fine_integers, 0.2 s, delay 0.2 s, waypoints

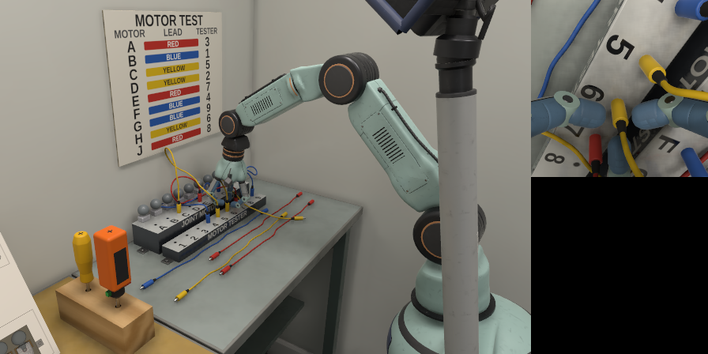R 562 -42 55, 12 0 -99, 99 1 12, 22, tips 0 -20 133, 16 9 132, -16 9 132. Base. Camera -106 853 587, 48 -79 -37, -85 -53 3
56176,-4161,5456,21487,21693,1388,2245,0,-1988,13272,1630,945,13217,-1647,940,13210,0,0,0

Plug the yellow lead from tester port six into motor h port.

52612,-4233,10458,20482,23585,344,2544,0,-2066,13289,1771,1016,13278,-1817,1018,13239,-8,-9,0
